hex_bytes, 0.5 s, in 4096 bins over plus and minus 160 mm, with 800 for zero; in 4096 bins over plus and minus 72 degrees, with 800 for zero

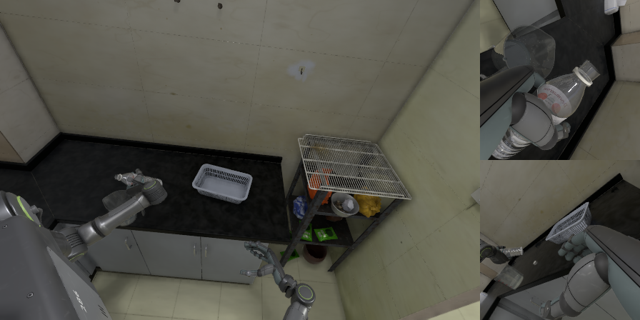R 117 895 387, -97 21 16, 16 0 99, 94, tips 18 0 148, 25 112 149, 5 112 149, -15 113 145, -32 110 129. L -420 818 726, -34 7 94, 59 -76 28, 6, tips 15 -35 146, 25 -62 148, 5 -54 146, -14 -65 144, -33 -82 129. Camera 1038, 7 68 73, 99 -10 0

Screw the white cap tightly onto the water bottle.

8008008008008008002BE800800800800800800800800800800800800800800800800800800800800800FFF800800800800800800800800800800800800800800800
